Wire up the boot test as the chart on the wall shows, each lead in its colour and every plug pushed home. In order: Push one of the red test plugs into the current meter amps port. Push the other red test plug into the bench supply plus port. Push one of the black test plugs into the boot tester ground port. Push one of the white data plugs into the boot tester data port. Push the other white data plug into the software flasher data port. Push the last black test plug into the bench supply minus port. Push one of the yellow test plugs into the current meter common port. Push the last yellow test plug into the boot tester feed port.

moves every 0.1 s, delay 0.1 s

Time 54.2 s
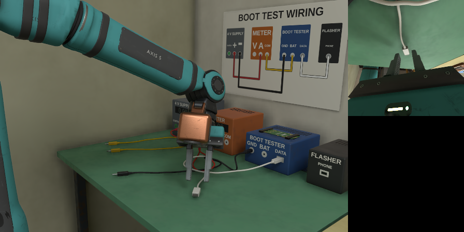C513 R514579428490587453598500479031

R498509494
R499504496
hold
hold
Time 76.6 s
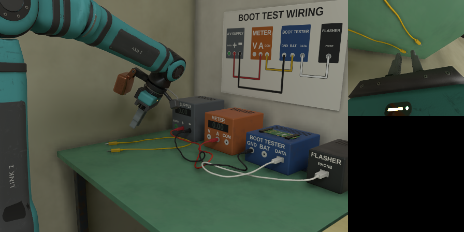C513 R466566510450586510482501402025

R482514487498468500500
R486515490498477500500
R490513493499485499500
R494508495500492500500
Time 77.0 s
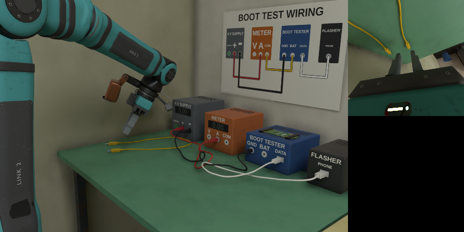C513 R460570505451586489523500403025

R497503497500496500500
hold
hold
R495508497501501499500
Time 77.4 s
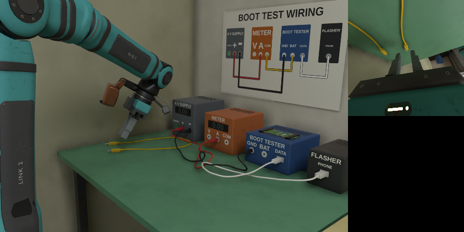C513 R458573504452586485530500405025

R490517495501501498500
R487522494501501498500
R487521495
R489518495
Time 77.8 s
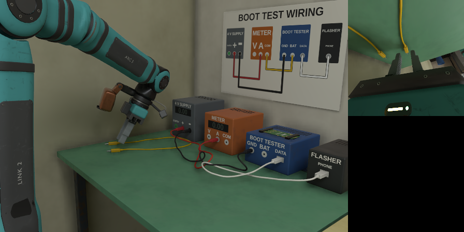C513 R456578503453587486529500404025

R491516496500500499500
R494510497
hold
hold
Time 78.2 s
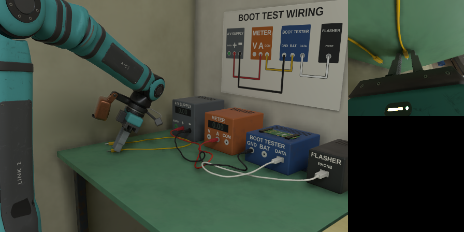C513 R453584502454588486529500404025

hold
R500499499501500500475
hold
hold
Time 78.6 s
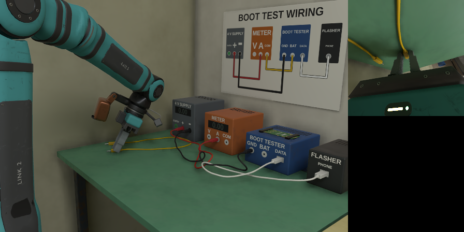C513 R453584503454588486529500404010

hold
R499494499500503500500
R499486500500508500500
R501473500500518500500
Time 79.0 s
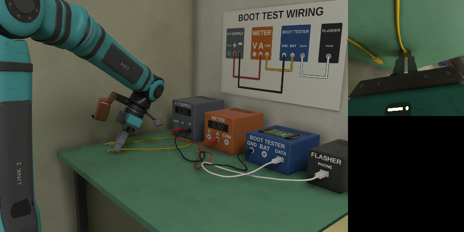C513 R453583502454588487528500404010

R505462500500528500500
R515458498500538500500
R526461496501545500500
R538470493501549500500
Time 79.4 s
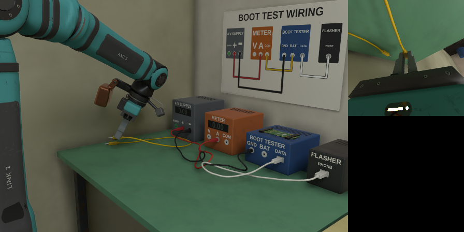C513 R456571503452588503493499400010

R546477491501551500500
R552483489500552500500
R555487488500552499500
R557491486500552499500
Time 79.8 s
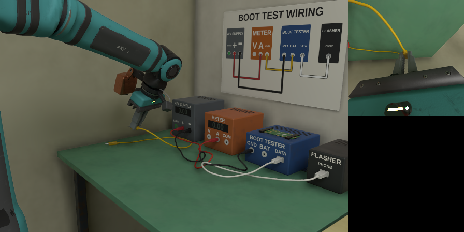C513 R471564500461587530437499422010

R558495485501551499500
R559498485501552499500
R559501484500552498500
R559504483500552498500
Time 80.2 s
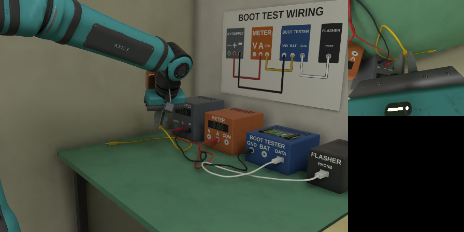C513 R491562495485587547404499472010

R559507482500552498500
R558509483500550498500
R555511486499546499500
R549513490499541499500
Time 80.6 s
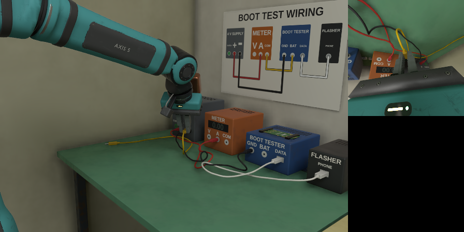C513 R511565489515587546405499533010

R543514495500536498500
R537516500500530498500
R532518506500525498500
R526518509499519499500
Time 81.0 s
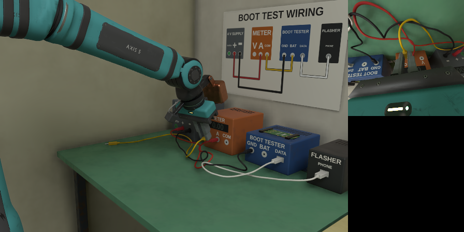C513 R526570487533587536427499568010

R520516510499514499500
R512510507500508500500
R506505504500504500500
R501501501
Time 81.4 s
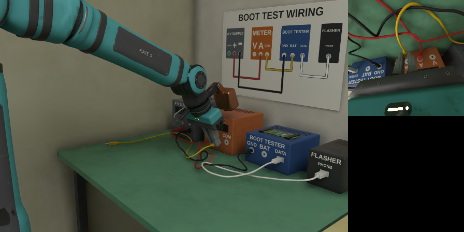C513 R533575491539587530439500579010

hold
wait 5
R499499500
hold
hold
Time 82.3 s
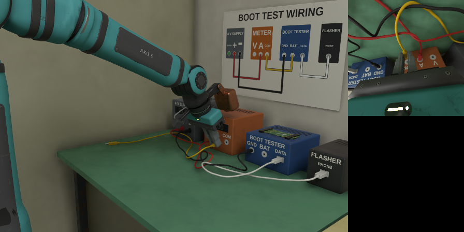C513 R533575491539587529439500580010

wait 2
R502499500
R504498500501500499500
R506498500
R506498501
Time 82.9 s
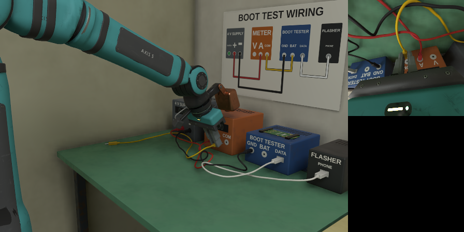C513 R534575491539587530439500580010

R506499502
R506499503
R505498503
R505498503
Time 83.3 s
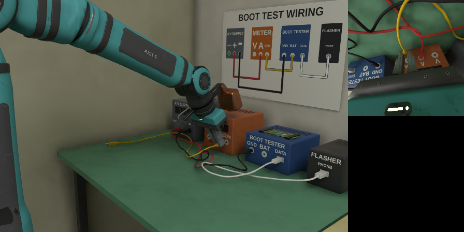C513 R536576492539587530439500580010

R504498503
R505499504
R505499504
R505499504
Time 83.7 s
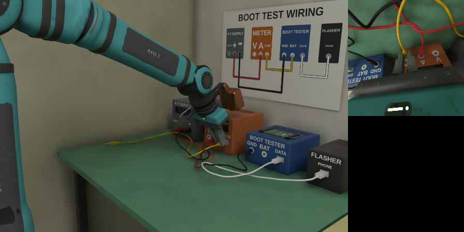C513 R538575493539587530440500580010

R505499504
R506499505
R506499505
R506499505
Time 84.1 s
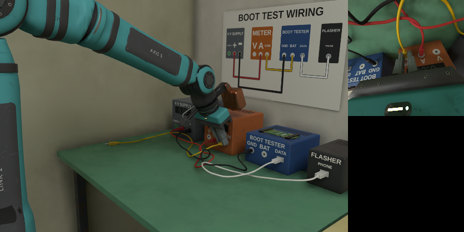C513 R539575494539587529440500580010

R507499506
R509499507
R500499500500500500500
R500499500501500498500
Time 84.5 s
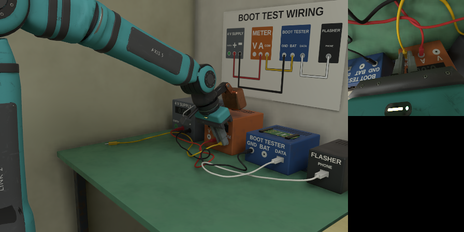C513 R539575494538588528439500580010

R500500500502500498500
hold
hold
hold
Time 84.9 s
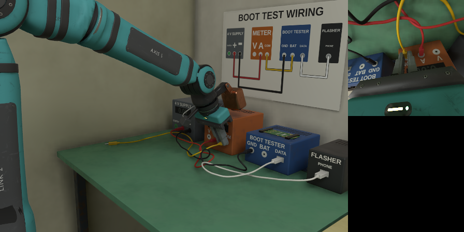C513 R539575494539588529439500580010

R502499502501500498500
R504499503
R504499504
hold
hold
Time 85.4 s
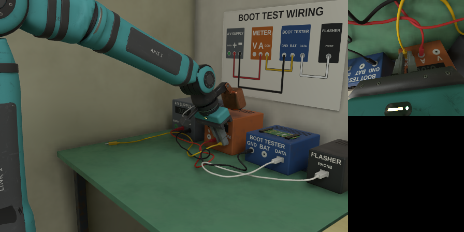C513 R539575494539588529439501580010

R501499502
R500499500502500499513
hold
hold
R498498499
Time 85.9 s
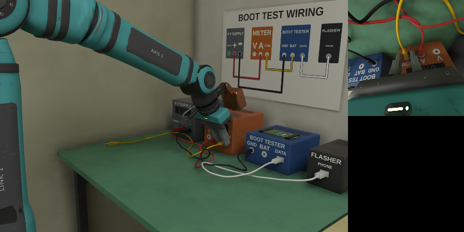C513 R540576495539587529439500580023

R497496498
R492487497500498499500
R484477496500493499500
R470470501501481499500
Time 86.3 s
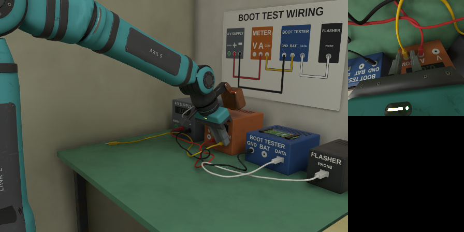C513 R539575494539587530439500579023

R459471508501469500500
R452477515501459500500
R450482520501453500500
R449487522501450500500
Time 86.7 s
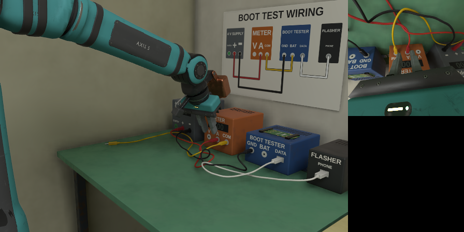C513 R527565496529586541418501558023

R448489523501449501500
R447492523502448501500
R447494522502448501538
R447496520502447502500
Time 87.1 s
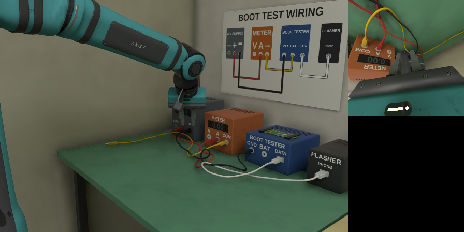C513 R510561504502586551400501502023

R447497519501447502500
R447500518501447502500
R449502518500448502500
R449505516500448502500
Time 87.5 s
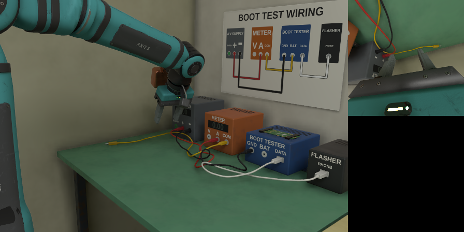C513 R492561511471585543417501443061

R450507516500448502500
R450509514500448502500
R452510514500448502500
R455512511499450502500
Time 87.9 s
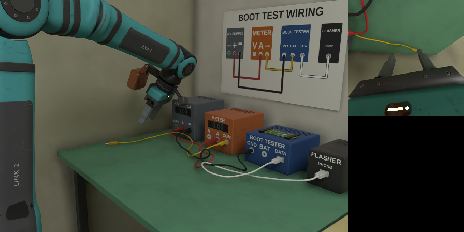C513 R475563517451585519465500406061

R459513509499454502500
R466515505499461502500
R472516502499468502500
R480515498499477501500
